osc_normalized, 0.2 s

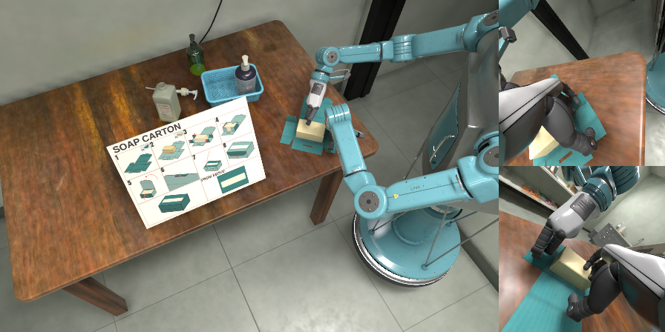R 543 -53 37, 3 20 -98, 9 97 21, 37, tips 15 11 113, 15 82 113, 6 44 74. L 448 4 14, 0 20 -98, -4 98 20, 36, tips 15 -11 112, 15 -81 113, 6 -43 74. Base. Camera 483 803 1083, 17 -49 -86, -95 -32 -1

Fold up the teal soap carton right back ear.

[0.000, 0.000, 0.000, 0.000, 0.000, 0.000, 0.22, 0.000, 0.000, 0.000, 0.000, 0.000, 0.000, 0.000, 0.000, 0.000, 0.003, -0.027, 0.037, 0.000, 0.000, 0.000, 0.25, 0.000, 0.000, 0.000, -0.001, 0.000, 0.006, 0.000, 0.000, 0.000, 0.000, 0.000, 0.000]
